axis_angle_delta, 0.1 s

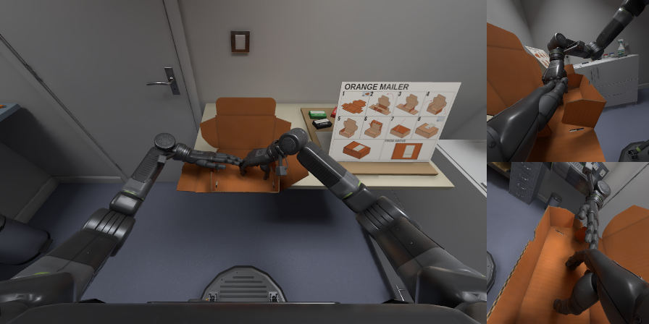R 462 -43 897, 1 0 -100, 27 96 0, 70, tips 15 5 124, 23 90 125, 6 89 125, -10 41 65, -22 40 59. L 439 96 908, -40 -47 -79, -21 88 -42, 30, tips 56 -104 74, 27 -144 97, 4 -154 101, -18 -145 97, -40 -123 85. Base. Camera 70 1 1444, 64 0 -77, 0 -100 0

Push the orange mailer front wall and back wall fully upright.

right position: -0.2 -0.1 -0.7; rotation: -0.46 0.89 0.06 0.4; gripper: 7.1; thumb: 0.0 -0.1 0.1; index: 0.0 0.0 0.0; middle: 0.0 0.0 0.1; ring: 0.0 0.0 0.0; little: 0.0 0.0 0.0
left position: -1.3 0.0 -1.2; rotation: 0.07 1.00 -0.06 1.5; gripper: 2.9; thumb: 0.0 0.0 0.0; index: 0.0 0.0 0.0; middle: 0.0 0.1 0.1; ring: 0.0 0.0 0.0; little: 0.0 0.0 0.0
base: 0.0 0.0 0.0
